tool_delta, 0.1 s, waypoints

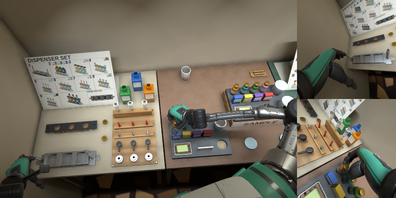R 67 956 422, -6 100 -3, -56 -1 83, 14, tips 15 31 124, 23 58 124, 6 63 125, -10 43 56, -22 42 51. L -465 815 170, 0 100 1, 55 1 -83, 96, tips 15 12 123, 21 -106 124, 4 -106 125, -13 -107 122, -28 -104 102. Base. Camera 1056, -5 87 50, 100 6 0

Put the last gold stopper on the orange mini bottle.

R500500499502500500486t500501500i500499500m500499500r500500500l501499501 L500500500499500500500 B500500500
